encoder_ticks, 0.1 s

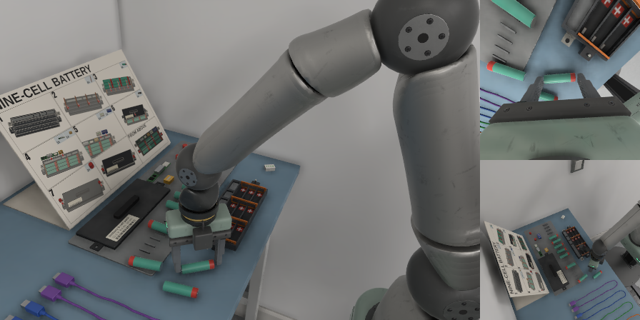R joints -14 19 -13 124 6 38 49, 445 20 825, 0 0 -100, -78 -62 0, 69. Torso joints 410. Camera 229 459 1379, 27 -80 -54, -93 -37 8
1887,2260,1903,3456,2120,2484,2602,69,410

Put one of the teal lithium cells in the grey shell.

1887,2260,1903,3456,2119,2484,2601,54,410
